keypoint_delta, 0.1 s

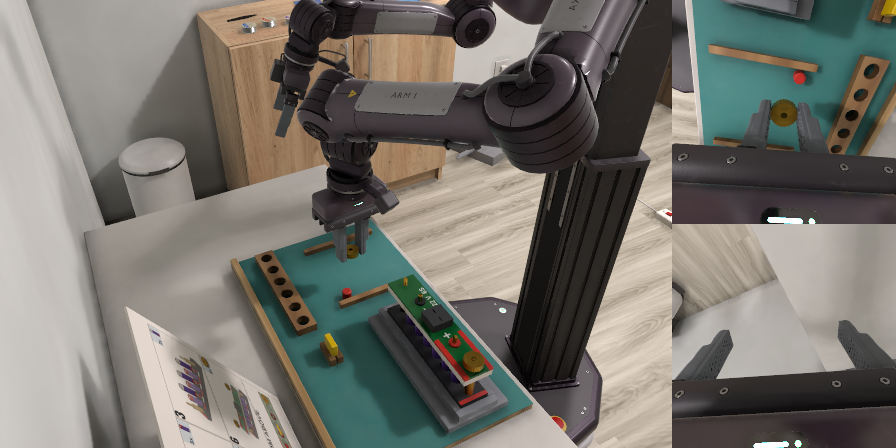R -135 564 1095, -37 93 -4, 11 0 -99, 110. L 3 619 728, -1 100 0, -86 -1 -51, 26. Base. Camera 717, -2 61 79, 100 3 0

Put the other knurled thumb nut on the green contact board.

R500500500 L516485481528501510475500494 B500500500
